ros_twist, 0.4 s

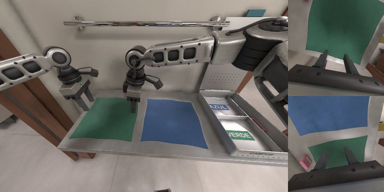R 434 5 68, 1 11 -99, -99 13 0, 50. L 467 212 67, -2 -12 -99, -100 7 1, 50. Base. Head -6 39. Camera 125 -8 370, 77 -8 -63, -10 -99 0

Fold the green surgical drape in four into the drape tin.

right_twist: {linear: {x: 0.005, y: 0.033, z: -0.085}, angular: {x: 0.00, y: 0.00, z: -0.04}}
right_gripper: {position: 0.050}
left_twist: {linear: {x: 0.007, y: 0.030, z: -0.082}, angular: {x: -0.01, y: 0.00, z: -0.17}}
left_gripper: {position: 0.050}
cmd_vel: {linear: {x: 0.000, y: 0.000}, angular: {z: 0.000}}
head: {pan: 0.00, tilt: 0.00}
